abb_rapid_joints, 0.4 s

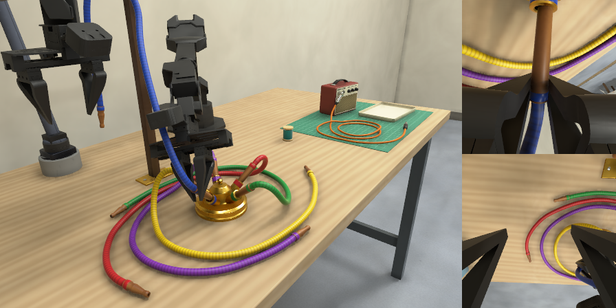R joints 52 23 57 1 103 52, 338 -109 234, -4 -2 -100, 0 100 -2, 66. L joints 47 41 61 -4 43 -19, 507 -3 83, 42 -39 -82, 87 42 25, 10. Camera 880 -372 378, -57 72 -39, 79 61 -4
T_ROB_R: MoveAbsJ [51.9,22.7,56.6,1.2,103.4,52.0], vmax, fine, tool0;
T_ROB_R: g_MoveTo 66.0;
T_ROB_L: MoveAbsJ [47.4,41.0,61.5,-3.7,42.9,-19.2], vmax, fine, tool0;
T_ROB_L: g_MoveTo 10.4;

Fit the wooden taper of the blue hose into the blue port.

T_ROB_L: MoveAbsJ [47.4,42.0,59.4,-4.3,45.3,-17.9], vmax, fine, tool0;
T_ROB_L: g_MoveTo 6.0;
